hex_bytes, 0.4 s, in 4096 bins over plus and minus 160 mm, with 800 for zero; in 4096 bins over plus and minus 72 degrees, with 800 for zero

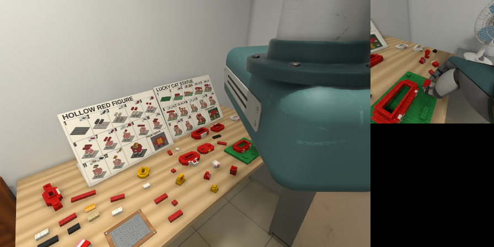R 341 491 705, -34 83 43, 75 -3 66, 9, tips 15 30 124, 16 64 125, 7 45 63. Base. Camera 533, -1 47 88, 100 3 0

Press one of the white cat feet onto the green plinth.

7D97F48437D285A82BFFF800800800800800800800800800800800800
